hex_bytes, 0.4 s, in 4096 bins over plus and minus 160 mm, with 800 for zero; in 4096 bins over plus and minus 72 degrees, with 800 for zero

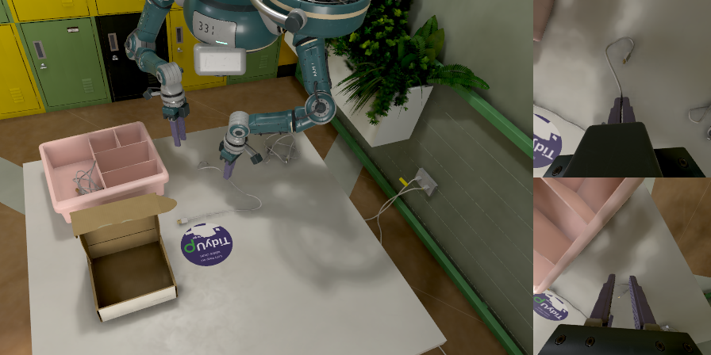R -184 919 1009, 10 99 -10, 35 6 94, 25. L -25 969 918, -11 99 10, 52 -3 86, 2. Camera 1762, 7 72 69, 99 -10 0

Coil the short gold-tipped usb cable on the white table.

800800800800800800AF687D9149037F47DF88EFF1
